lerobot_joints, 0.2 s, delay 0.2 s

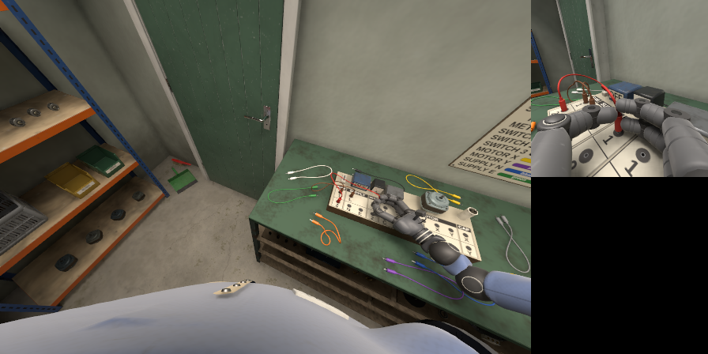R joints 71 82 -133 117 45 10 158, 614 -392 88, 79 59 -13, 58 -80 -12, 0, tips 0 -15 159, 15 4 160, -15 13 161. Torso joints 784. Base. Camera 127 5 753, 61 12 -79, 19 -98 -1
{"j1.pos": 70.9, "j2.pos": 81.6, "j3.pos": -133.4, "j4.pos": 117.0, "j5.pos": 45.0, "j6.pos": 10.0, "j7.pos": 157.9, "grip.pos": 0, "thumb_x.pos": 0.0, "thumb_y.pos": -14.6, "thumb_z.pos": 158.9, "index_x.pos": 15.2, "index_y.pos": 3.6, "index_z.pos": 159.7, "middle_x.pos": -15.2, "middle_y.pos": 12.9, "middle_z.pos": 160.9, "t1.pos": 784.2, "forward.pos": 0.0, "left.pos": 0.0, "turn_left.pos": 0.0}

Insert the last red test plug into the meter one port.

{"j1.pos": 64.4, "j2.pos": 81.2, "j3.pos": -127.3, "j4.pos": 115.9, "j5.pos": 45.0, "j6.pos": 10.5, "j7.pos": 157.6, "grip.pos": 0, "thumb_x.pos": 0.0, "thumb_y.pos": 1.1, "thumb_z.pos": 149.1, "index_x.pos": 15.2, "index_y.pos": -7.9, "index_z.pos": 152.0, "middle_x.pos": -15.2, "middle_y.pos": -2.2, "middle_z.pos": 152.9, "t1.pos": 785.4, "forward.pos": 0.0, "left.pos": 0.0, "turn_left.pos": 0.0}
